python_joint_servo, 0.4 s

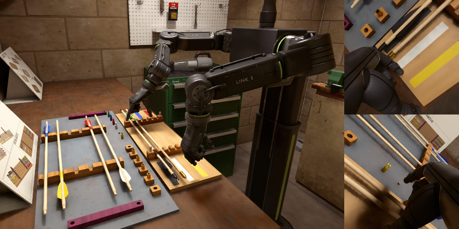R joints 92 25 -109 89 53 -60 80, 608 -63 73, 0 0 -100, 100 1 0, 61, tips 13 -11 103, 13 89 104, 5 37 62, -8 34 55, -18 33 50. L joints 99 46 -117 73 103 -74 24, 541 315 85, -62 0 -79, -79 0 62, 36, tips 13 -7 105, 14 -73 106, 5 -38 76, -8 -34 55, -18 -32 50. Torso joints 782. Base. Camera 883 832 445, -40 -84 -36, -91 42 1
right.servo_j([1.599, 0.435, -1.896, 1.561, 0.930, -1.042, 1.392])
right.gripper.move(0.061)
right.move_thumb(0.013, -0.011, 0.103)
right.move_index(0.013, 0.089, 0.104)
right.move_middle(0.005, 0.037, 0.062)
right.move_ring(-0.008, 0.034, 0.055)
right.move_little(-0.018, 0.033, 0.050)
left.servo_j([1.731, 0.805, -2.036, 1.278, 1.792, -1.285, 0.417])
left.gripper.move(0.036)
left.move_thumb(0.013, -0.007, 0.105)
left.move_index(0.014, -0.073, 0.106)
left.move_middle(0.005, -0.038, 0.076)
left.move_ring(-0.008, -0.034, 0.055)
left.move_little(-0.018, -0.032, 0.050)
torso.move(0.782)
base.move(0.000, 0.000, 0.000)

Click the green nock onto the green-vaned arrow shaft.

right.move_thumb(0.013, -0.010, 0.103)
right.move_index(0.014, 0.089, 0.104)
right.move_little(-0.017, 0.033, 0.050)
left.gripper.move(0.081)
left.move_thumb(0.013, 0.010, 0.103)
left.move_index(0.020, -0.089, 0.104)
left.move_middle(0.005, -0.089, 0.105)
left.move_little(-0.017, -0.033, 0.050)
